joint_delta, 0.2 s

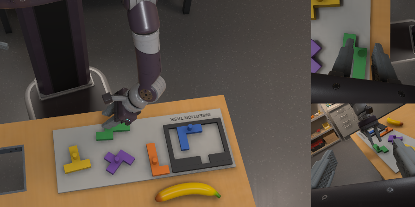R joints 64 58 24 118 -120 -71 172, 275 -209 263, 50 86 -14, 84 -52 -18, 94. L joints -3 57 52 44 48 48 35, 446 49 78, -17 -54 -83, -95 30 0, 32. Torso joints 917. Camera 1119 -121 1414, -44 21 -87, 34 94 6

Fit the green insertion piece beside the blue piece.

L501508498494501502493500
